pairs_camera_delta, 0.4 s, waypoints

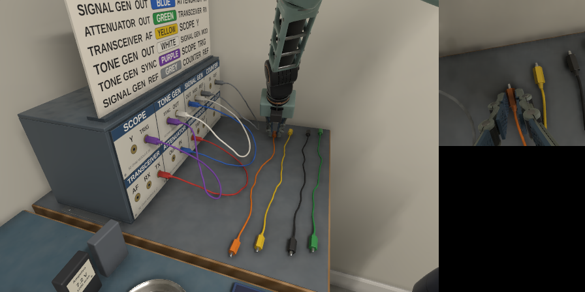R 187 -50 882, 13 48 87, 97 10 -20, 14. Camera 440, -3 -86 -51

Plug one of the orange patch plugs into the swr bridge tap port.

position x=+11 y=-41 z=-31 rotation rx=-1.1 ry=-20.2 rz=-12.9 grip=-14
